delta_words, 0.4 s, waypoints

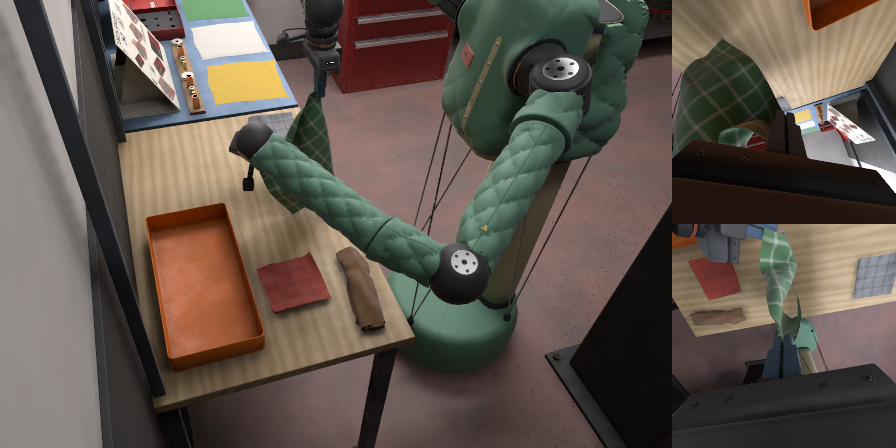R 2 773 1180, 0 100 0, -37 0 93, 2. L -155 939 1129, -12 74 66, -92 -33 20, 2. Base. Camera 2011, 4 72 70, 100 -5 0

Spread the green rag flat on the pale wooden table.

R right 18 down 15 near 15 cw 1 close 2 L left 6 up 26 near 24 tipnear 11 cw 10 tipleft 5 close 2 B500500500
